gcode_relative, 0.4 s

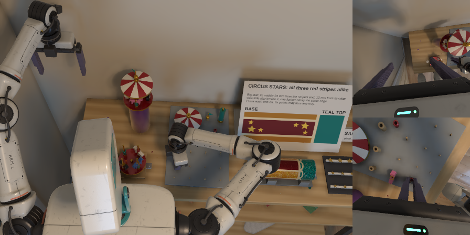R 398 -177 22, 0 0 -100, -98 -22 0, 13. L 559 215 398, 0 0 -100, 0 -100 0, 128. Base. Camera -253 -147 1483, 51 -1 -86, 2 -100 3

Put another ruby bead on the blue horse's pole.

T1 G91 G1 X0.0 Y0.1 Z15.4 A0.0 B0.0 C0.0 S0.0
